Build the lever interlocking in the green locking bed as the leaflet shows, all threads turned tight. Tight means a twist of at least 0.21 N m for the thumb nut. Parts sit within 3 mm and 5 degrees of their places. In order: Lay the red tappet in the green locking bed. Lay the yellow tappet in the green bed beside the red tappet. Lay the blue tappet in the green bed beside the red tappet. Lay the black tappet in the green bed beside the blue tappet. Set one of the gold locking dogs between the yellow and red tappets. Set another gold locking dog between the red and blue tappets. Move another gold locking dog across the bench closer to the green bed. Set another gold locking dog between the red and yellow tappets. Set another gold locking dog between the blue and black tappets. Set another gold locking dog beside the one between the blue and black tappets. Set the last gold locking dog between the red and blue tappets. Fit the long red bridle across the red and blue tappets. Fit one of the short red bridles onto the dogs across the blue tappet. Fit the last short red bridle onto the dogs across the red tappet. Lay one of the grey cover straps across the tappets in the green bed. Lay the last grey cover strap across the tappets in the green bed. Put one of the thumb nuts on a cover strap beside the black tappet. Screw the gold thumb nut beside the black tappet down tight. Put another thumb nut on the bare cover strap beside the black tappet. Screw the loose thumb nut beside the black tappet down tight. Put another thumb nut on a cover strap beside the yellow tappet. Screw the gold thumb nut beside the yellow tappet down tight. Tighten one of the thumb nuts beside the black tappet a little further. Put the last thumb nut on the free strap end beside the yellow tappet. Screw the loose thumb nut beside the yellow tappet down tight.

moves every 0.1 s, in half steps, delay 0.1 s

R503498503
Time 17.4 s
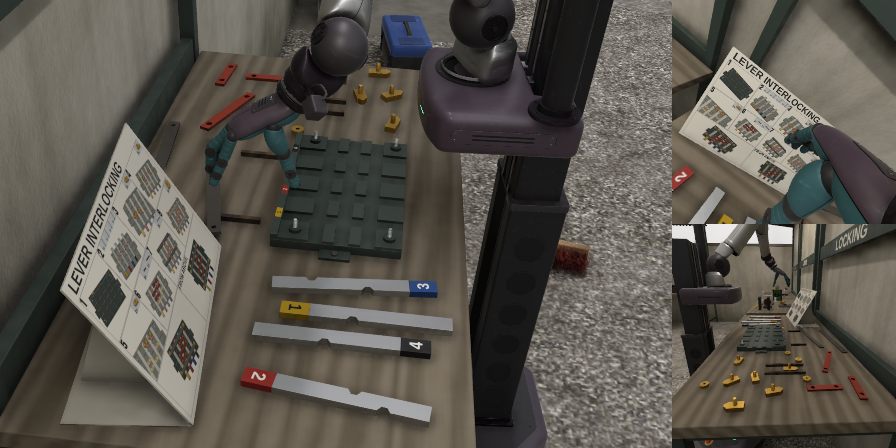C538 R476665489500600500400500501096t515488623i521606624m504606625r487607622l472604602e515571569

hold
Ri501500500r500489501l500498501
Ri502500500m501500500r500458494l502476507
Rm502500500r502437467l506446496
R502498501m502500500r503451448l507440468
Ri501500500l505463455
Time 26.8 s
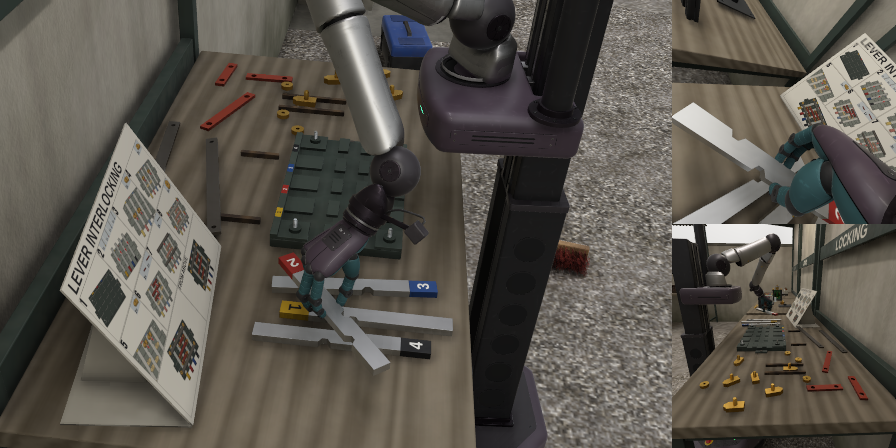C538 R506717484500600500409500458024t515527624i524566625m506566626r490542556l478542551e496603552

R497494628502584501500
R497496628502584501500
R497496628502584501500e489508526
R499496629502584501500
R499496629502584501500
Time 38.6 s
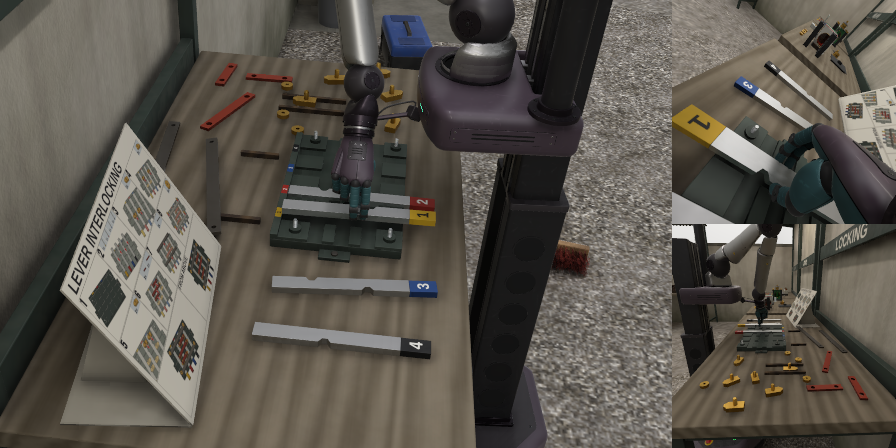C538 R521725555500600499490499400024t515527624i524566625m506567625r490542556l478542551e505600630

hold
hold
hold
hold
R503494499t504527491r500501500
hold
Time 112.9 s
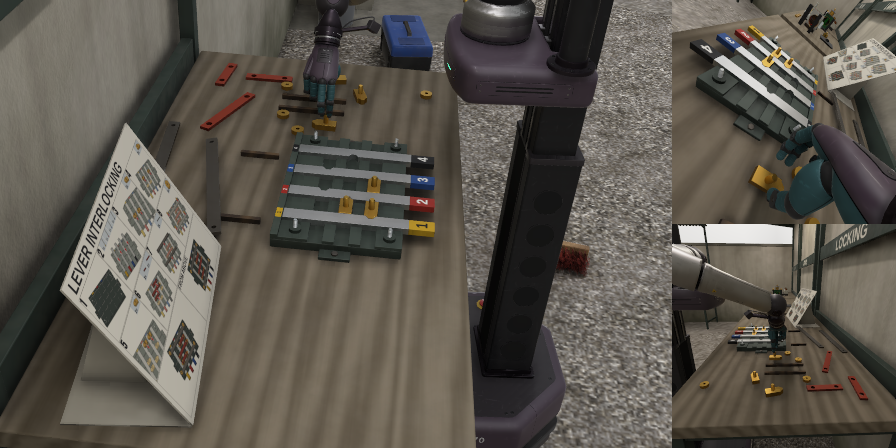C538 R504725656500600499486499401037t515521625i523573625m506572625r490540566l478539560e585639709

R498544499502500501500
R498558499
R501558498
R501540498
R501522498
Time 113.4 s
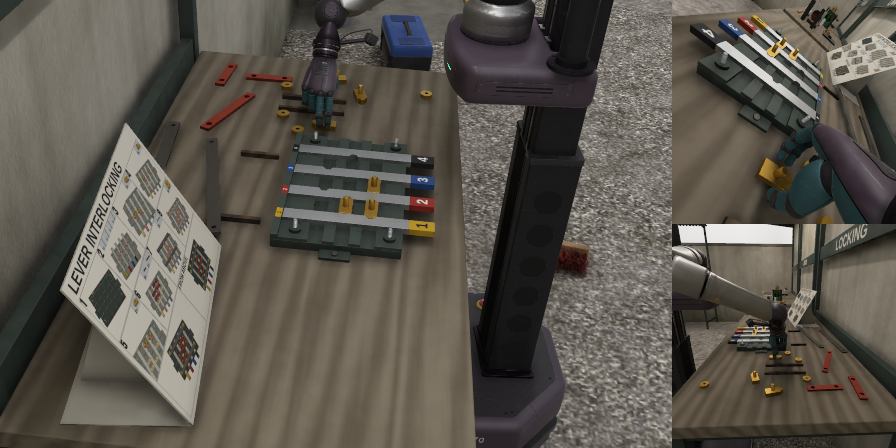C538 R504734656500600500486500401037t515521625i523573625m506572625r490540566l478539560e582644709

hold
hold
hold
hold
hold
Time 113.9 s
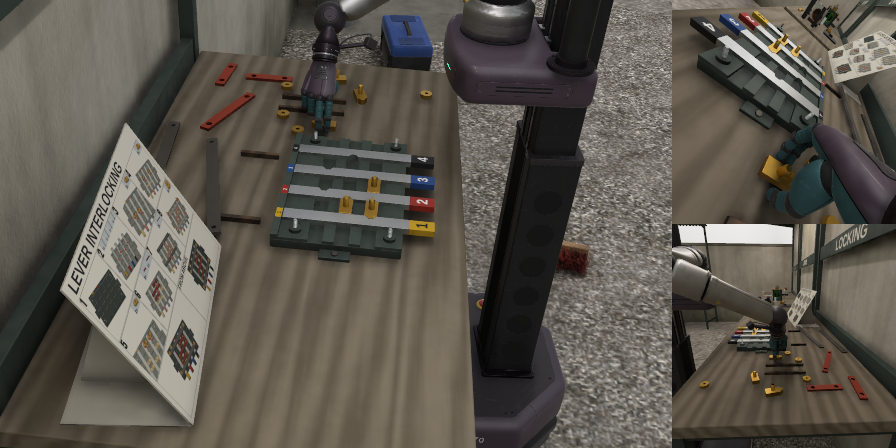C538 R503735656500600500486500401037t515521625i523573625m506572625r490540566l478539560e582644709

hold
R501500498e478522495
Re480522495
hold
hold
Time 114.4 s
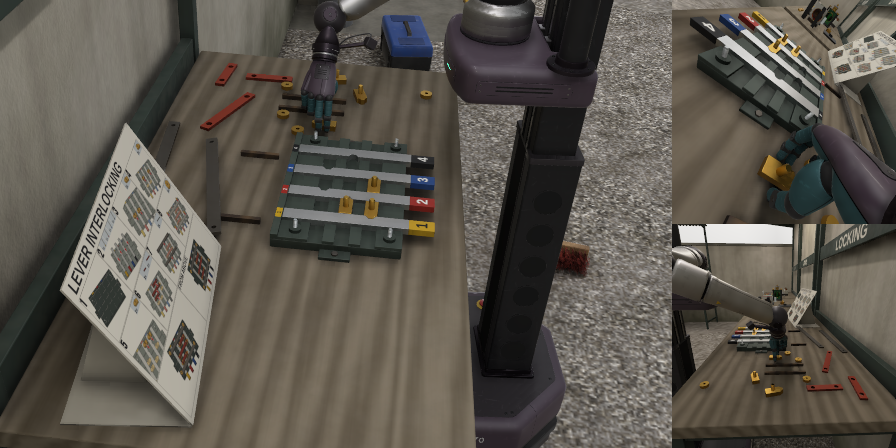C538 R503735656500600500486500401037t515521625i523573625m506572625r490540566l478539560e582644709

R502500496
hold
Rt500506500i500495500m500495500
hold
Rt500506500i500495500m500495500
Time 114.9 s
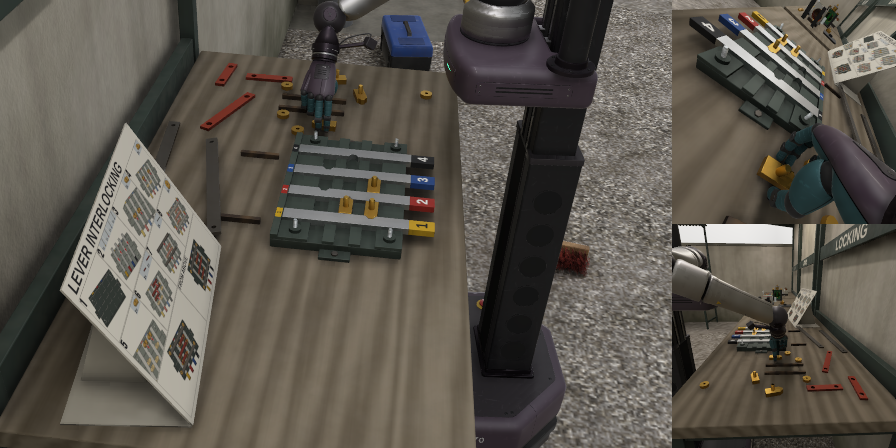C538 R503735656500600500486500401031t515524625i523570625m506570625r490540566l478539560e582644709

Rt500505500i500495500m500495500
Rt500505500i500495500m500495500
Rt500501500i500499500m500499500
Rt501512497i499496499m500496498r500500499l501501499
Rt502523492i499491497m500491496r500500497l501500497
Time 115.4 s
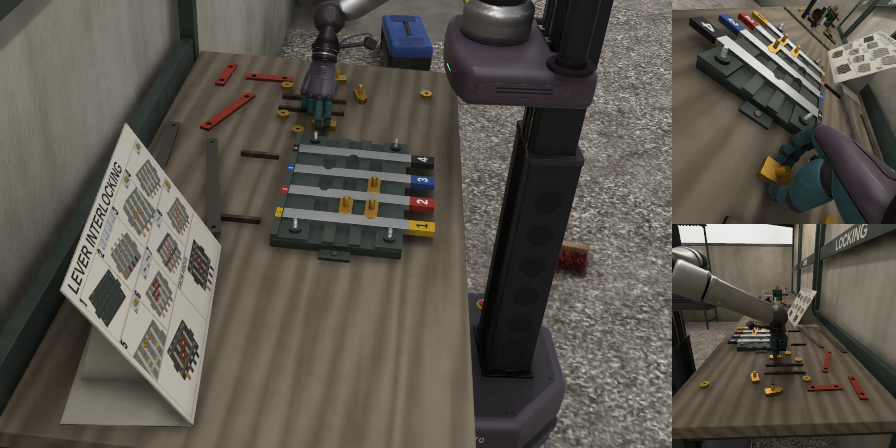C538 R503735656500600500486500401023t515527625i524566626m506566626r490540566l478539560e582644709

R503498499t503529488i498487495m499487494l501500497
R503476497t503527489r500500497l501500497
R503448493502504501500t502528489i498485495m499485494r500500497l501501497e496490500
R509418475502518501500
R515406456502536501500r500500497l500500498
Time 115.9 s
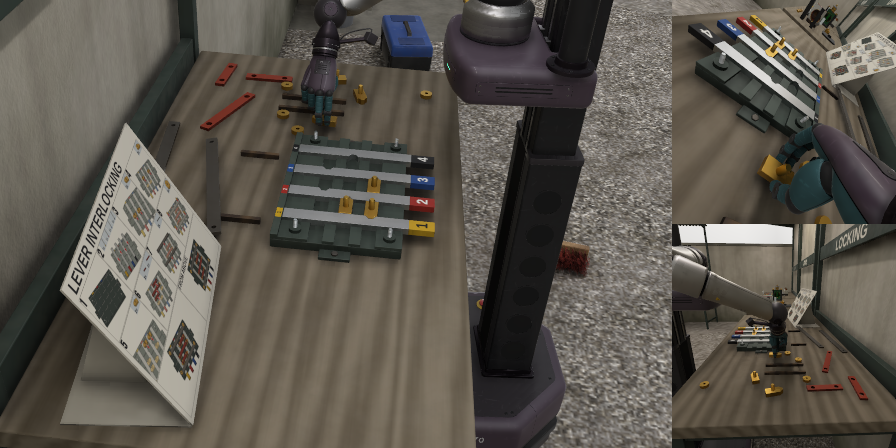C538 R503730656500600500485500401020t516530624i523566625m506565625r490540561l479540555e583642709

R522422436503556499500l500500498
R525450419503570499500r500501497l500500498e498416495
R526474413500574500500e465398484
R521490424499560502500
R516498439497542501500r500501499l500501499
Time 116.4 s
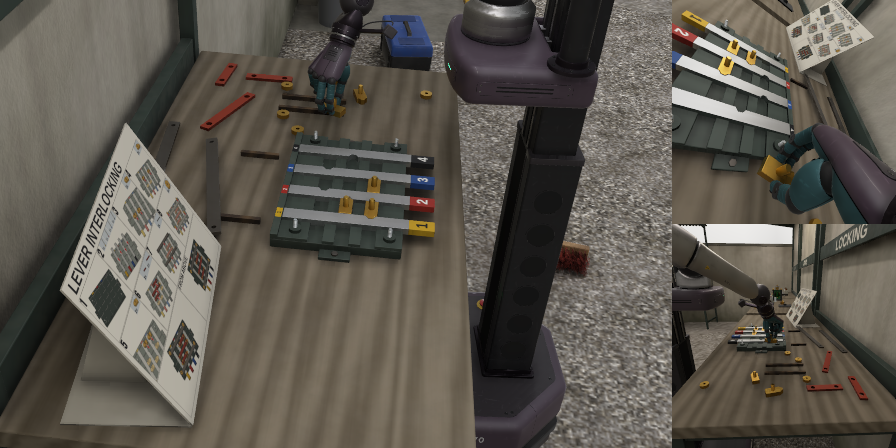C538 R508718642500600501443501418020t515530624i523565625m506565625r490541557l479540552e582615707

R517510448499530497500e396406449
R522512446497524497500e369398421
R527512444495520496500r499501499l500501499e349394386
R515504456500524500500e362414368
R512502459501524503500e401458398
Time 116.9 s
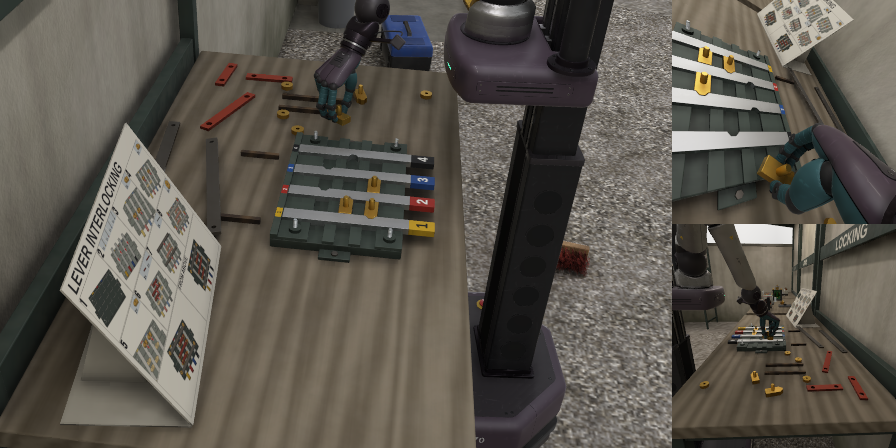C538 R510718634501600499429500430020t515530624i523565625m506565625r490542556l478542551e551584681

R515500463501526503500
R510498467499524502500
R509498469501526503500
R512498455502536501500
R518500436502552501500
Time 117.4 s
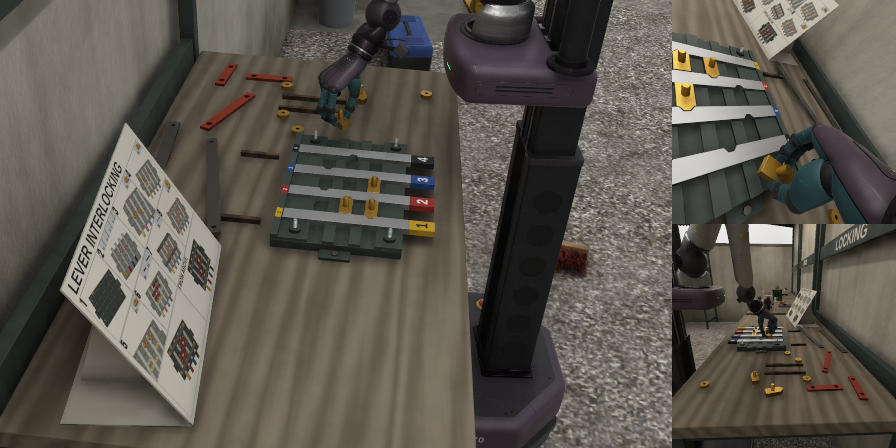C538 R512717629500600499416500445020t515530624i523565625m506565625r490542556l478542551e539579663

R523502420502564501500
R528508409499574502500
R531516402496584500500
R532530409491582500500
R526546433485562500500
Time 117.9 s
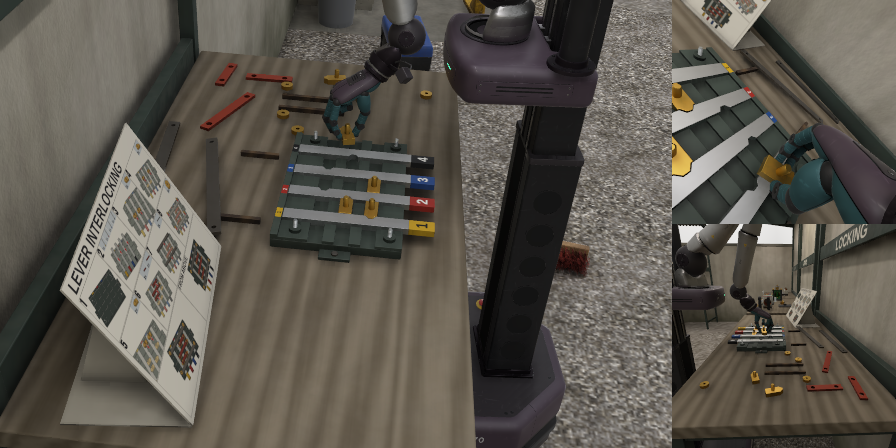C538 R516719612500600497400500493020t515530624i523565625m506565625r490542556l478542551e519588638

R518552460482536501500
R508540482484516502500
hold
R503508493
hold
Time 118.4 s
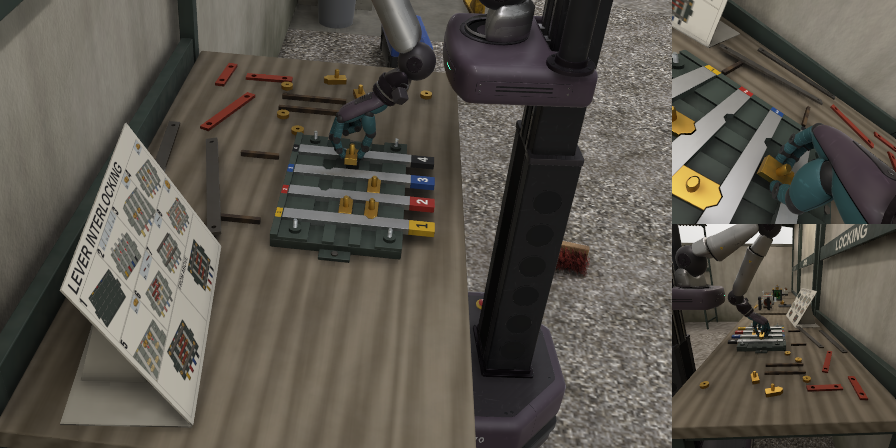C538 R518726607499599488400500509020t515530624i523565625m506565625r490542556l478542551e512602637

hold
hold
Rt501527490r500501500
R503502493
R503504493
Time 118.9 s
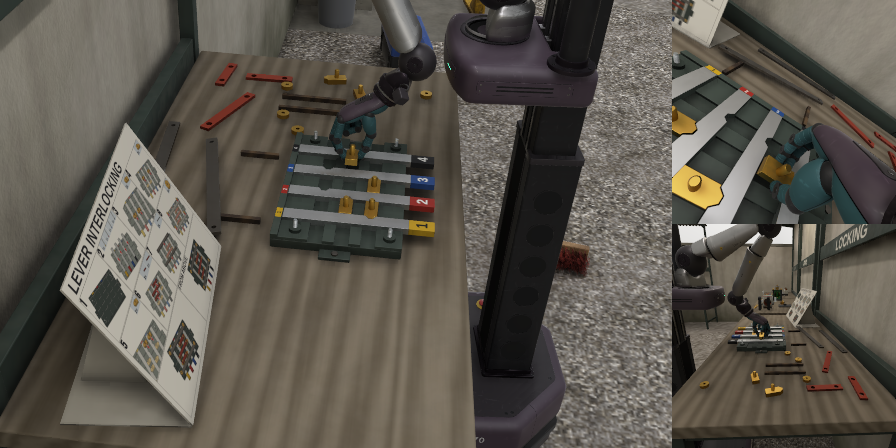C538 R518726607498599488400500509020t515530624i523565625m506565625r490543556l478542551e512602637

hold
hold
R503502493
hold
hold
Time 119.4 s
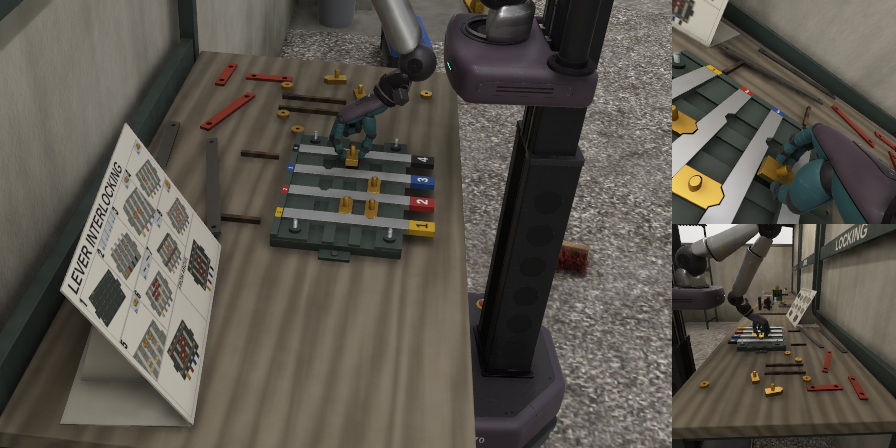C538 R518726607498599488400500509020t514530624i523565625m506565625r490543556l478542551e512602637

R504506491502506501500
R507510490504508500500
R506510492504508500500
R505510494504504500500
R502510495508502501500
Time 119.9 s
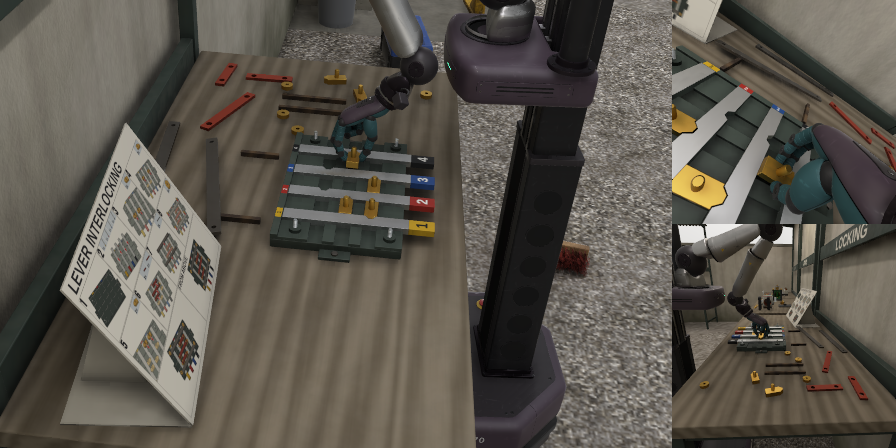C538 R519727606498600491401499513020t514530624i523565625m506565625r490543556l478542551e510604634

R501512494513500499500
R500514489518500499500
R501516487521500498500
Rt503528490i499486496
R503508493
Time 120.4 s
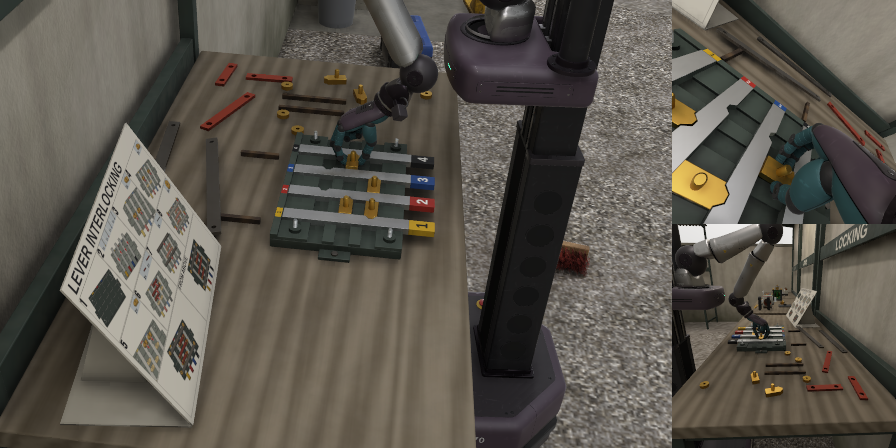C538 R519729606499600502401499512020t514530624i523565625m506565625r490543556l478542551e509605626

hold
hold
hold
hold
Rt502514496i499493498m500492497
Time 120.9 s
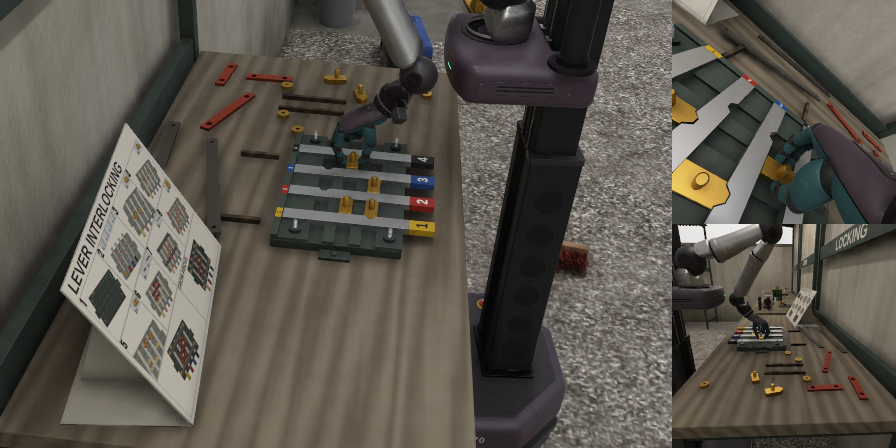C538 R519729606499600503401499513020t514530624i524565625m506565625r490543556l478542551e509605625

Rt501500500i500499500m500499500
Rt500498500i500502500m500502500
Rt500496500i500504500m500504500
Rt500491500i500508500m500507499r500499502l500499501
Rt501490500i500508499r500500504l501498505
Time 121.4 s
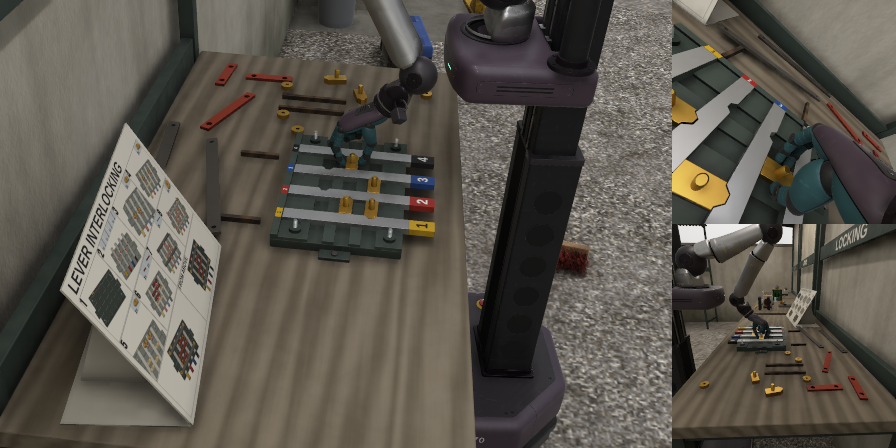C538 R519729606499600503401499512028t514527624i524569625m507570625r490543556l478541551e509605625

Rt501490501i500507500m500502500r500499504l500499504
R504506495i500503500r501497504l501498504
R504492495t501493500i500498500r500497504l501499504
R505468498498502499500t501494500r500499505l501500504
R503446519496510498500t500498500
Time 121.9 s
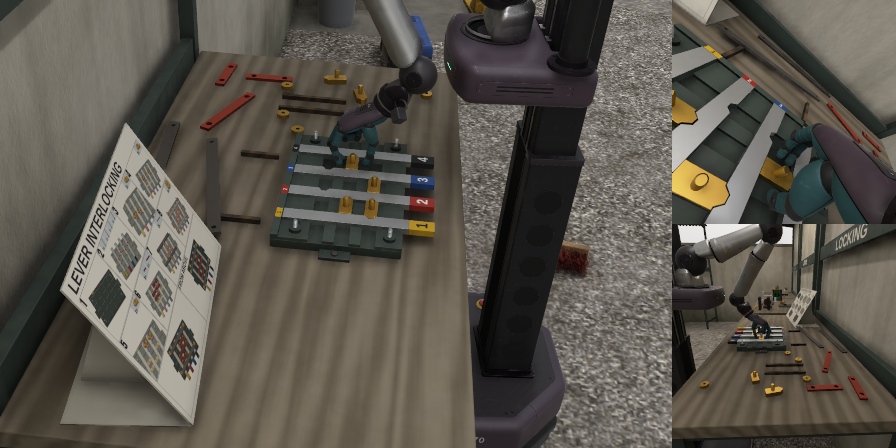C538 R519728606499600503401499513041t515517624i524573625m507573625r490540564l479539558e510603625

R499436556494522499500t500503500e566394598
R494448600496536500500t500504500l500500501e573406621
R492470635497548501500e571428630
R491488652498554499500t500502500e570446626
R491500656500558500500e570458617
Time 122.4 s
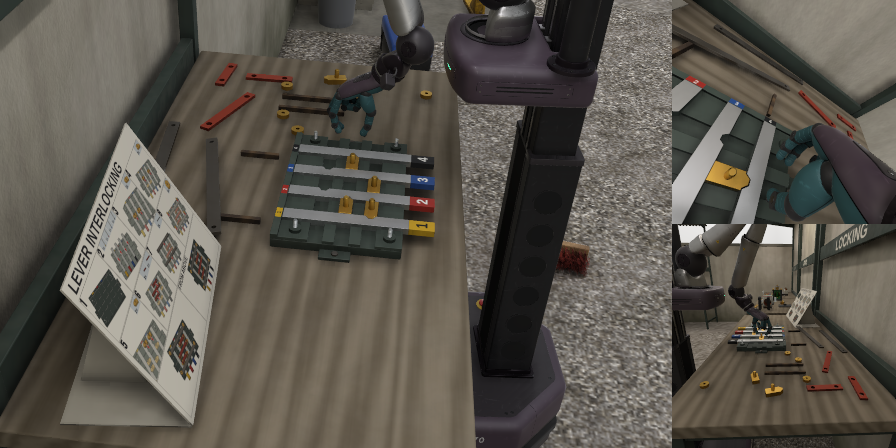C538 R517718627500600500407500537037t515520624i524573625m507572625r490540566l479539560e521588643

R492502659500558500500e571462605
R491502661502560501500e572466589
R491502662502560501500
R491502662502558501500
R491502662500558500500
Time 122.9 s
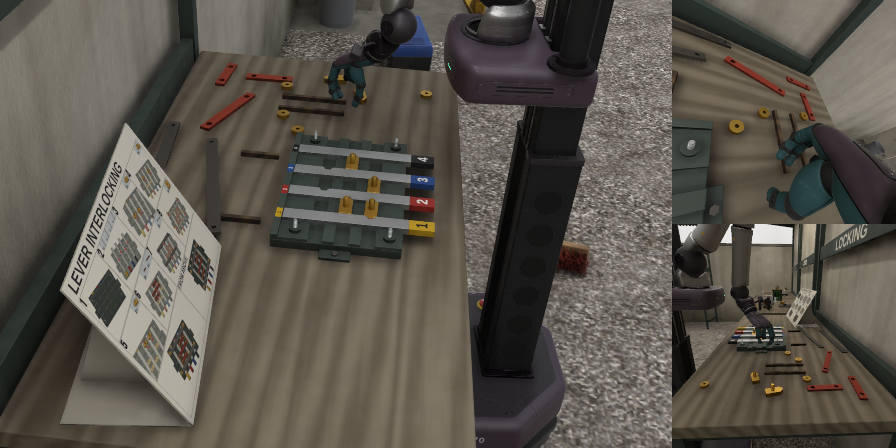C538 R515718658500600500427500569037t516521624i524573625m507572625r490540566l479539560e532582657

R492500663500558500500
R492500663500558500500e520500529
R492500663502558501500e502512521
R493502661503558499500e483524512
R495506658503558499500
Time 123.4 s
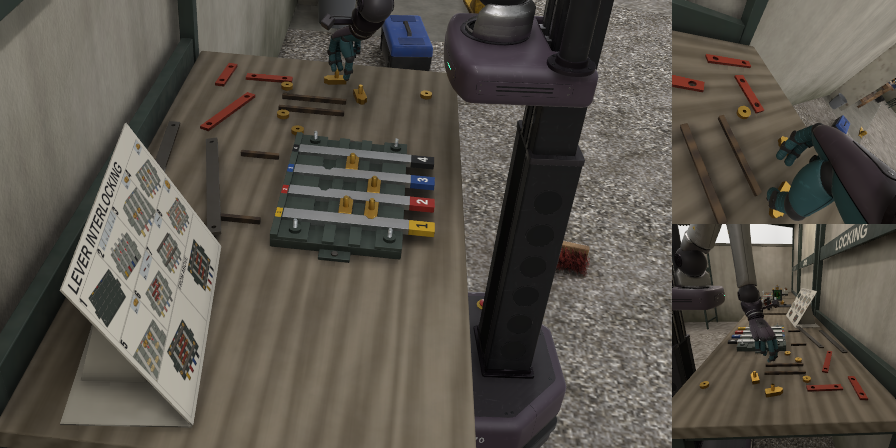C538 R513718692500600499462501592037t516521624i524573625m507572625r490540566l479539560e541578664

R497518633501548498500
R499538590500534500500
R503546547
R507536519503508499500
hold
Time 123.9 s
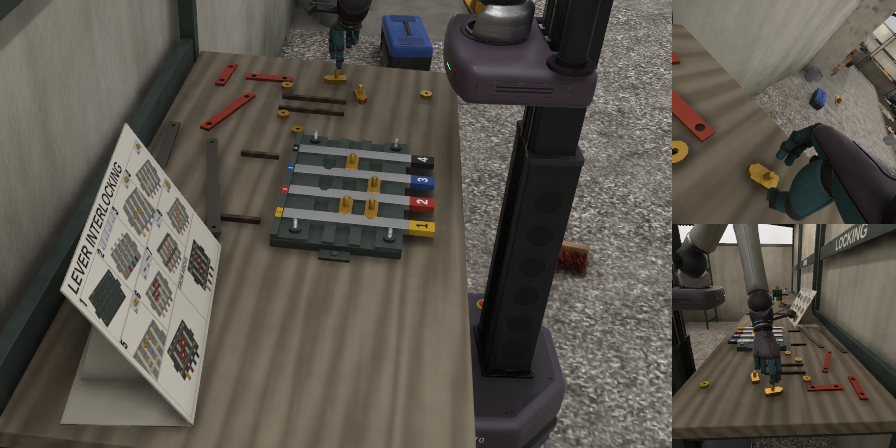C538 R510723714500600499488501599037t516521624i524573625m507572625r490540566l479539560e536584666

R510508498
hold
hold
hold
hold
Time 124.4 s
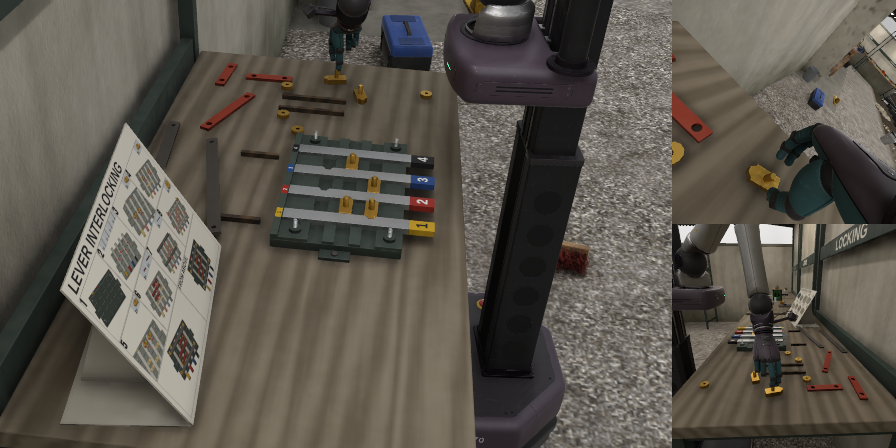C538 R511725715501600500488500599037t516521624i524573625m507572625r490540566l479539560e535586667

R510502498
hold
hold
R508516497499500502500
R505532498
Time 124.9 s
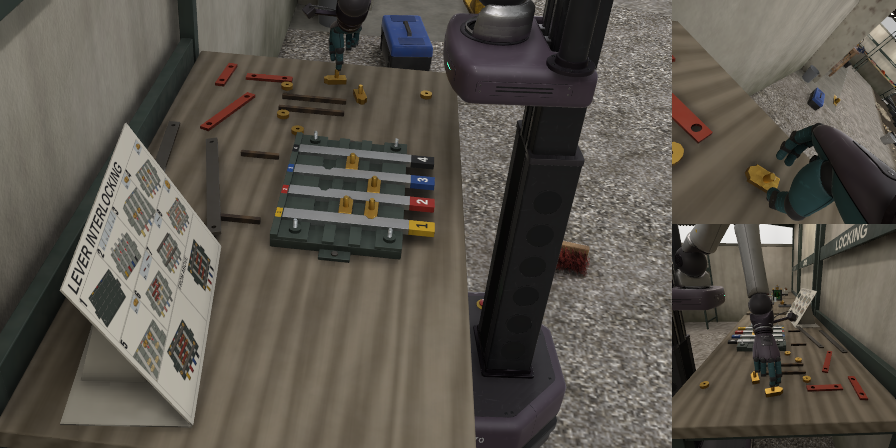C538 R511725715500600500488500599037t516521624i524573625m507572625r490540566l479539560e535586667

R507546499
R507552499
R508548497
R508540497
R508526497
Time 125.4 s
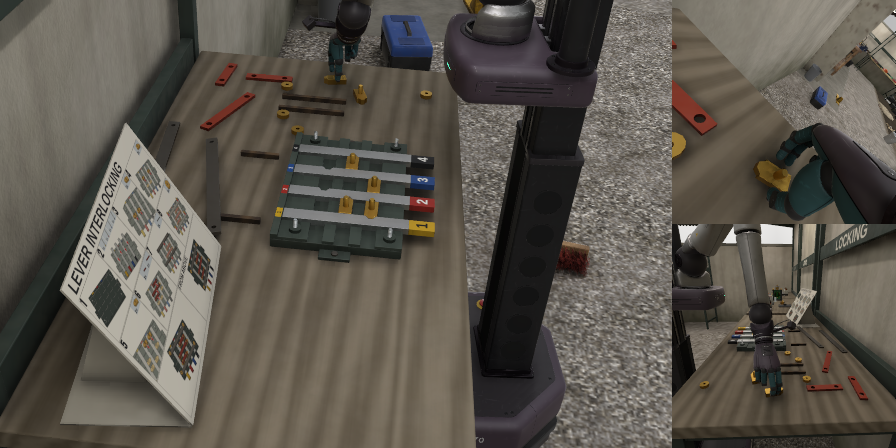C538 R510734715500600499488500599037t516521624i524573625m507572625r490540566l479539560e533594672

R508514497
hold
hold
hold
Rt499504500i500496500m500495500
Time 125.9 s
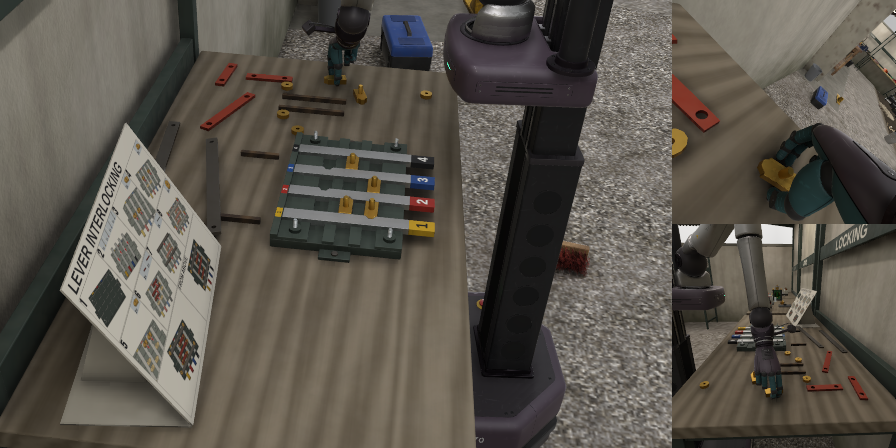C538 R510735715500600500488500599037t516521624i524573625m507572625r490540566l479539560e533595673

hold
Rt500504500i500496500m500495500
Rt500504500i500496500m500495500
Ri500496500m500495500
Rt500504500i500496500m500499499
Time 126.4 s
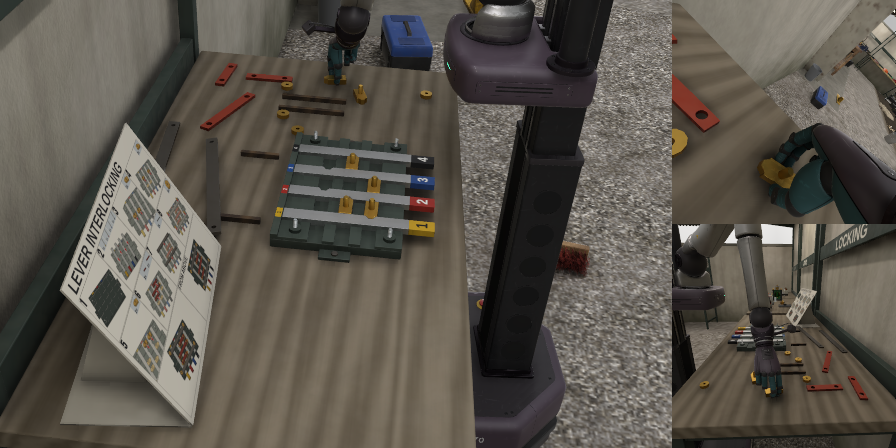C538 R510735715500600500488500599024t515526624i524566625m507565626r490540566l479539560e533595673

Rt500499500i500496500m500500499
Rt500501500i499500500m500498499
Rt501511497i499496499m499492498r500500499l500500499
Rt502523493i498491497m499489496r500500497l500500497
Rt503529490i498487496m499486495l501500497
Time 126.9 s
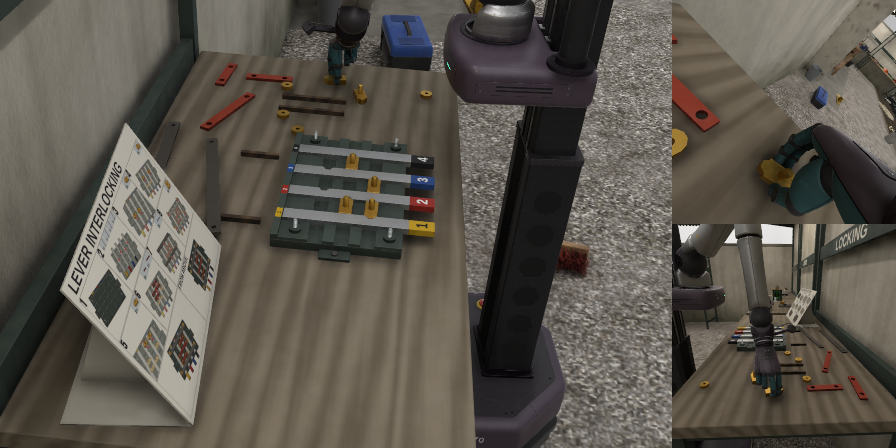C538 R510735715500600500488500599021t515528624i523564625m506564625r490540564l478539558e532595673

Rr500500497
R510488498i499487496m500486494r500500497l501501498
R510466498t502527490l501500498
R508438486500496500500r500500497l500500498
R507412470500490500500l500500498
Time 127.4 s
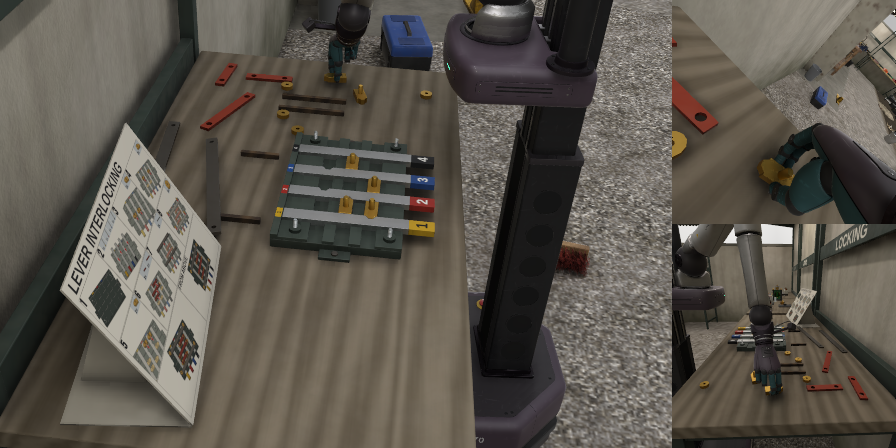C538 R510731715500600500487500599020t515528624i524564625m507563625r490540560l479540555e534591671

R506410437500480500500r500501497l500500498e520436456
R502430402502466501500
R502458369500456500500r500501498l500501498
R501482351500448500500
R499494342500444500500
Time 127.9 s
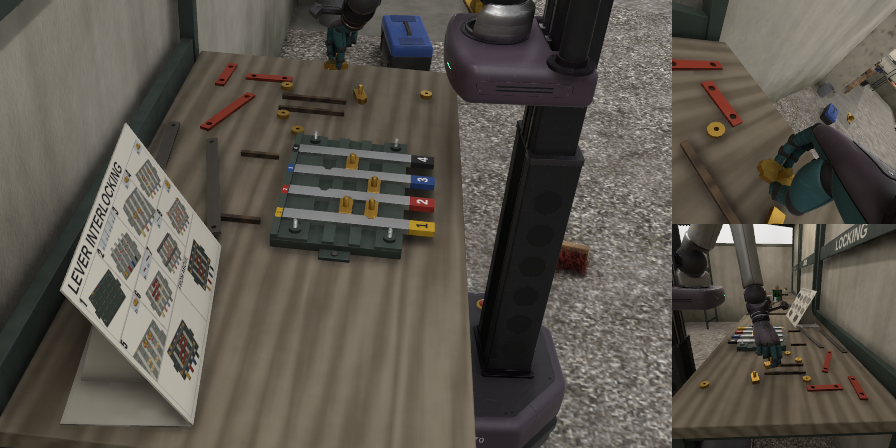C538 R510717695499600500464500593020t515528624i524564625m507563625r490541557l478541552e540577663

R498500339500442500500r499501499l500501499
R496502338500444500500e471516481
R496502338500444500500e467520476
R497502336500444500500e463520470
R497502336500442500500
